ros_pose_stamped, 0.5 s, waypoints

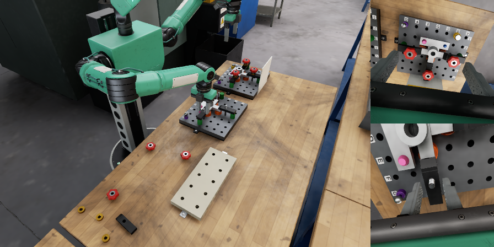R 527 30 91, 0 0 -100, 99 14 0, 35. L 387 453 285, 0 -1 -100, -18 98 0, 110. Base. Camera 1070 -683 824, -50 54 -67, 75 66 -4
right_pose: {position: {x: 0.5269, y: 0.0302, z: 0.0908}, orientation: {x: -0.654, y: -0.756, z: 0.000, w: 0.000}}
right_gripper: {position: 0.0347}
left_pose: {position: {x: 0.3868, y: 0.4533, z: 0.2852}, orientation: {x: 0.090, y: -0.996, z: 0.003, w: 0.002}}
left_gripper: {position: 0.1100}
base: {forward: 0.0000, left: 0.0000, turn_left: 0.000}

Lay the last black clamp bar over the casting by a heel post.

right_pose: {position: {x: 0.5426, y: -0.0509, z: 0.1193}, orientation: {x: -0.697, y: -0.717, z: 0.000, w: -0.001}}
right_gripper: {position: 0.0487}
left_pose: {position: {x: 0.3864, y: 0.4530, z: 0.2854}, orientation: {x: 0.090, y: -0.996, z: 0.003, w: 0.002}}
base: {forward: 0.0001, left: -0.0002, turn_left: 0.000}
